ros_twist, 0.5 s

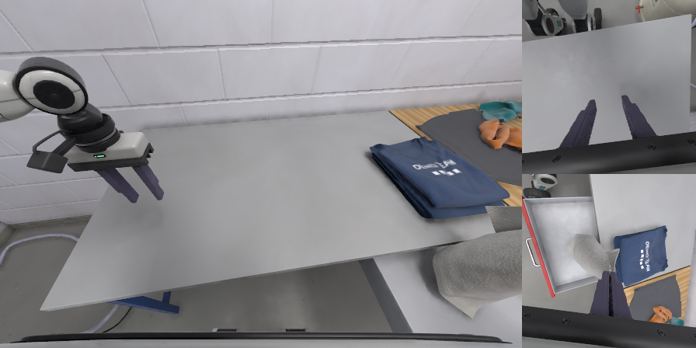R 245 -593 1177, 37 -4 -93, 92 -13 37, 3. L 399 286 969, 0 0 -100, -14 99 0, 50. Base. Head 0 48. Camera 149 0 1326, 67 0 -74, 0 -100 0

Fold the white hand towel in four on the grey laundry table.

right_twist: {linear: {x: 0.053, y: 0.091, z: 0.121}, angular: {x: -0.01, y: -0.28, z: 0.32}}
right_gripper: {position: 0.002}
left_twist: {linear: {x: 0.000, y: 0.000, z: 0.000}, angular: {x: 0.00, y: 0.00, z: 0.00}}
left_gripper: {position: 0.050}
cmd_vel: {linear: {x: 0.000, y: 0.000}, angular: {z: 0.000}}
head: {pan: 0.00, tilt: 0.00}
